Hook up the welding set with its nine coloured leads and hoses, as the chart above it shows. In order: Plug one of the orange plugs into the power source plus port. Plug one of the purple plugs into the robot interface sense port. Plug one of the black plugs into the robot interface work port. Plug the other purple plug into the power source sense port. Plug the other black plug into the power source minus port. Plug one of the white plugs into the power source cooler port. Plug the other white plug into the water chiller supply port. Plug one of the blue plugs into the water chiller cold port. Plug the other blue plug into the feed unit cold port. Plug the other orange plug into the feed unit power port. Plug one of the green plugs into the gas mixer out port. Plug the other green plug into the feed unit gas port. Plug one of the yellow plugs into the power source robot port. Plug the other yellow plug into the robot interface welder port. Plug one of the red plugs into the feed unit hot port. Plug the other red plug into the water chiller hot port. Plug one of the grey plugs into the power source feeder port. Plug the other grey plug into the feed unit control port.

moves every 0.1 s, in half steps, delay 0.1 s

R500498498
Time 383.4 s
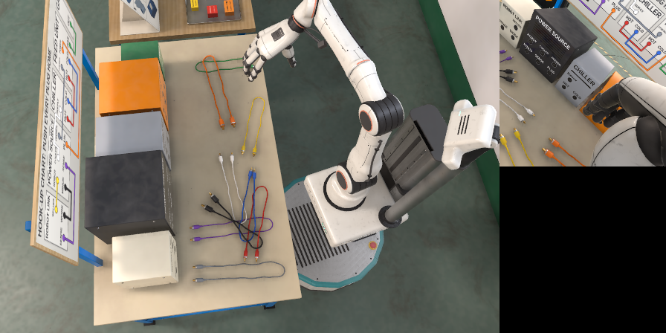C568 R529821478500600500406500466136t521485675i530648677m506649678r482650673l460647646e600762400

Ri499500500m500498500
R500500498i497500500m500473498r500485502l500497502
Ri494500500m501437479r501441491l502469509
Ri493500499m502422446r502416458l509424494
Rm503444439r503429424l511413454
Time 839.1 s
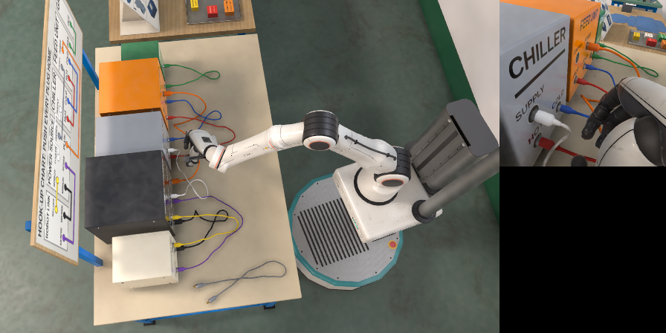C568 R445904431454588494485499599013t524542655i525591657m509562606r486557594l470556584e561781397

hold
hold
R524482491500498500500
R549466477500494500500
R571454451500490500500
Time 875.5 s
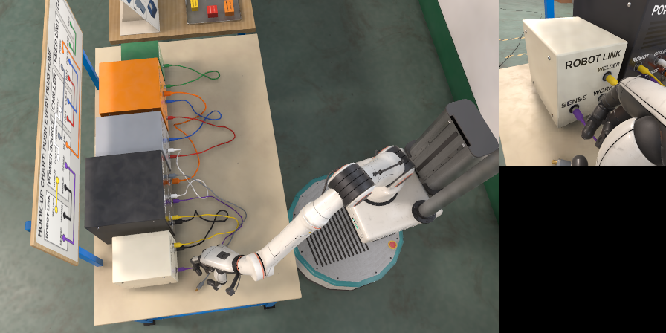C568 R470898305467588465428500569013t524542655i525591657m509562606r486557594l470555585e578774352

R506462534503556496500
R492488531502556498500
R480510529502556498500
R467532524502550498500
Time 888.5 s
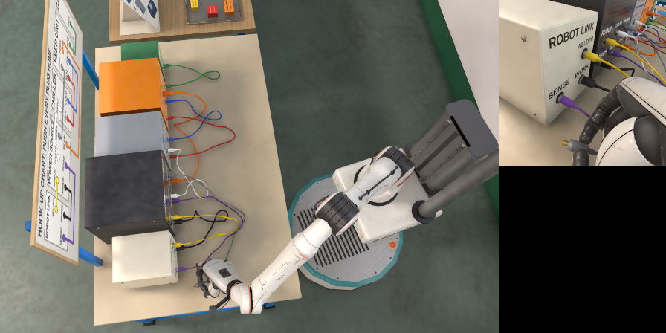C568 R467911302457588482462500592000t525551654i526580656m509564589r486561580l469559572e572794338

R582448557500504500500
R576440578
R565442592500504498500
R550444608500506498500
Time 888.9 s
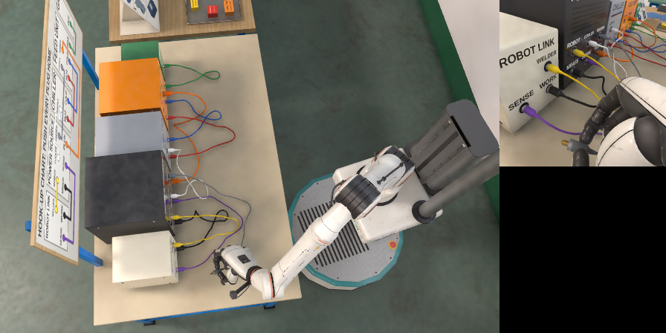C568 R484900314455588482463500593000t525551654i526580656m509564589r486561580l469559572e582776345

R535450611500508498500
R522454616
R514458623502506498500
R506464624502508498500
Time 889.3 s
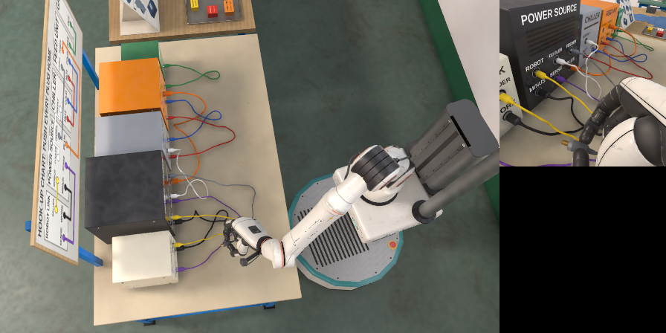C568 R491889338455588483466501594000t525551654i526580656m509564589r486561580l469559572e591761360

R501468627502508498500
R495472626502506498500
R493474627502506500500
R487478628502508500500
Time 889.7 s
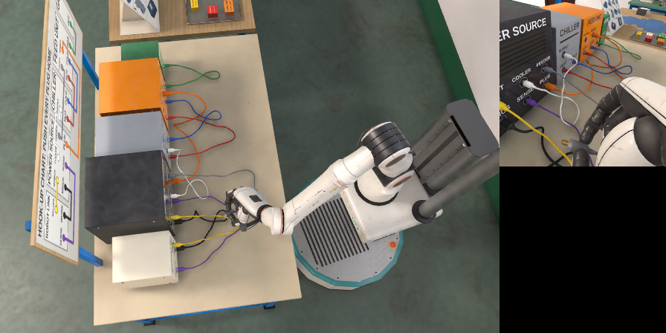C568 R491883365455588485470501595000t525551654i526580656m509564589r486561580l469559572e597754373

R485484626502508500500
R481488625502506500500
R477490624502506500500
R473494627502508500500
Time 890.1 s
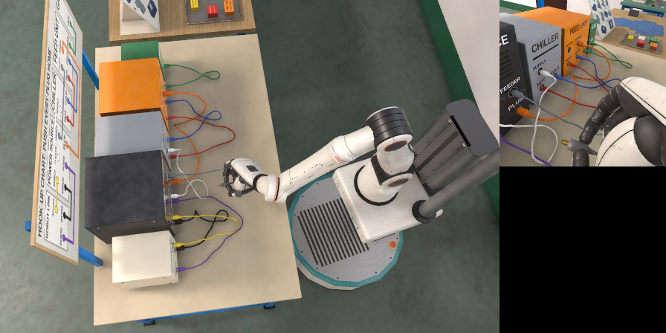C568 R488880392455588487473501596000t525551654i526580656m509564589r486561580l469559572e600751383

R469498626502508500500
R467502626502508502500
R466504622502508502500
R462506619
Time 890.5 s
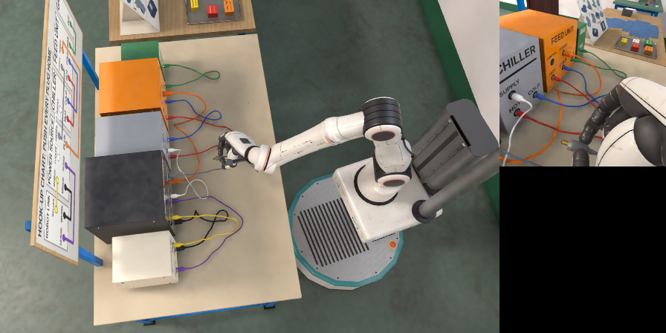C568 R482880419455588488477502597000t525551654i526580656m509564589r486561580l469559572e597752391

R456510618502506500500
R452516617502508500500t500515492
R448520616502508502500
R444522609504506503500
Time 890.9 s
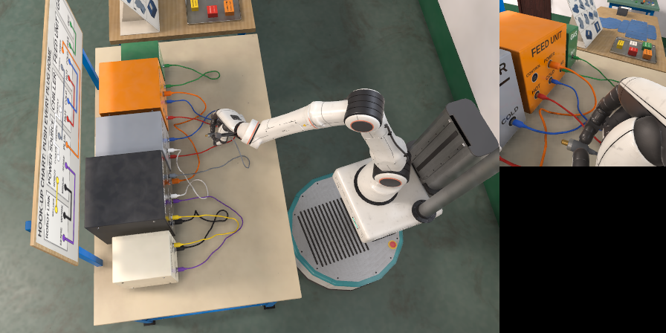C568 R474883442455589489480502598000t525551654i526580656m509564589r486561580l469559572e587758401

R438524606504506503500
R430528598502506502500
R419530592502506502500
R412528572
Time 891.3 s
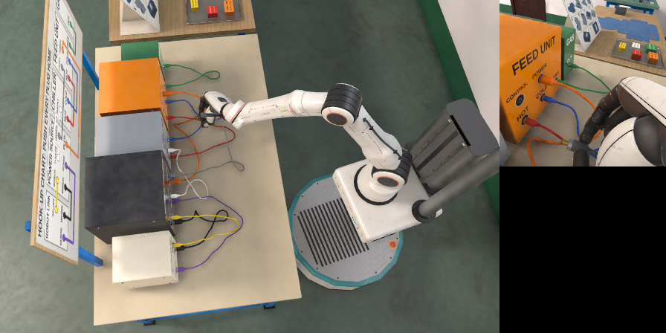C568 R458890468454588491484502599000t525551654i526580656m509564589r486561580l469559572e575769412

R411524550504504503500
R420518525
R435510508
R464502499502502502500
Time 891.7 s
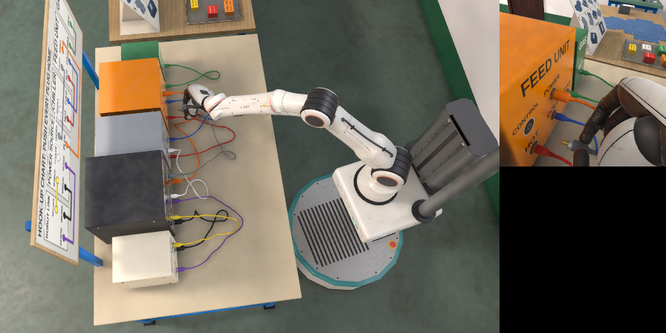C568 R441895478454588492485501599000t525551654i526580656m509564589r486561580l469559572e563785418

hold
R498496498
hold
hold
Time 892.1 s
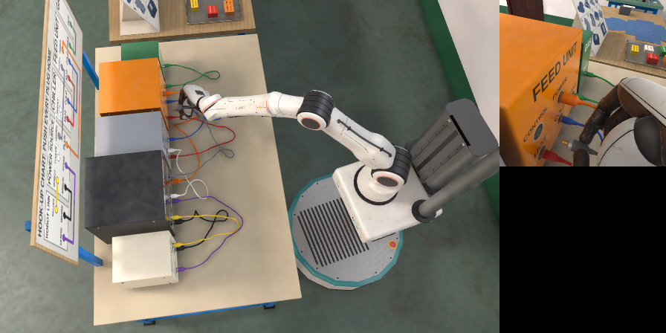C568 R438895478454588493486501599000t525551654i526580656m509564589r486561580l469559572e560789418

hold
hold
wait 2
R482492496504502493500
R465488493505504487500
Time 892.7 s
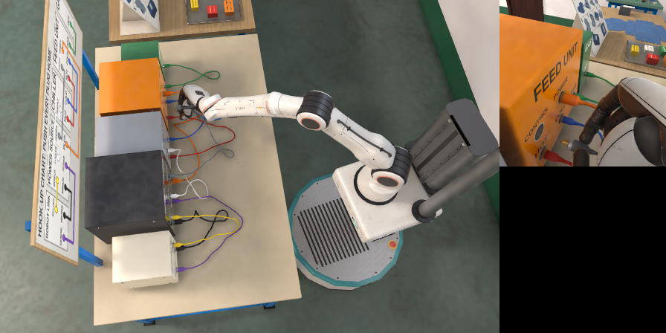C568 R437895478454588493486501599000t525551654i526580656m509564589r486561580l469559572e560789418

R462492488
R471496492501502496500
R480496496
R485496495
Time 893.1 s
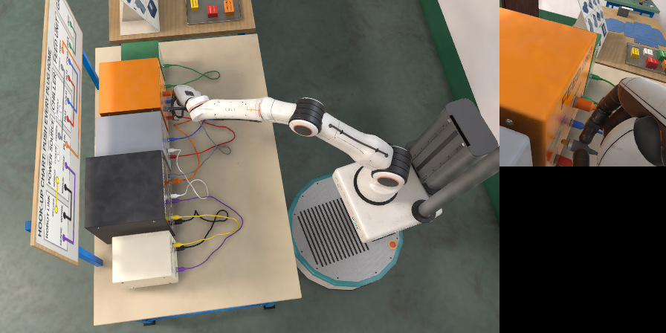C568 R430894477459591495488500599000t525551654i526580656m509564589r486561580l469559572e555797417

hold
hold
R500496498
Rt499510495i502489495m500500499l500501500
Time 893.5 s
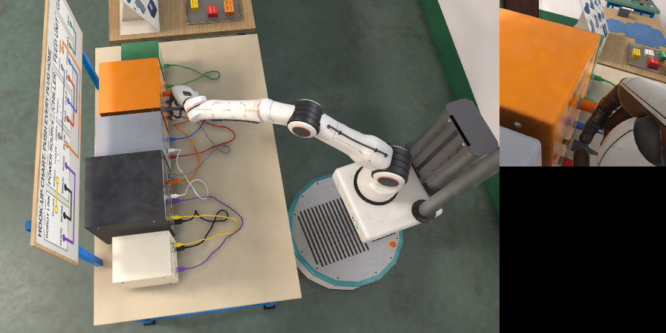C568 R428894477459591495488500599000t525551654i526580656m509564589r486561580l469559572e554799417

Ri502490495
R497496495t500513493i503487493
R493496495t500515492i503485492
R491496492t501517491i503483491m500500501
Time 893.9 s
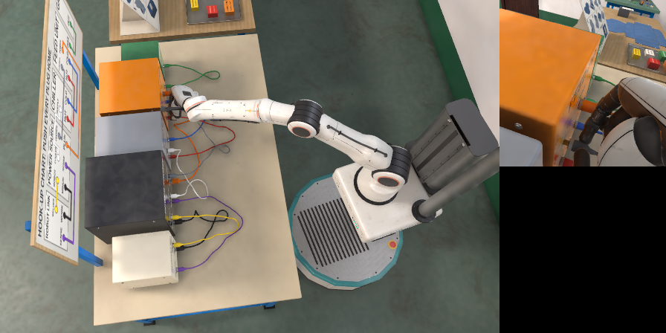C568 R428894476459591495489500599000t524552654i526581656m509564588r486561579l469560572e554799417

R491496492t501518491i503482490
R491494492
R487494491
R485494491t502517491
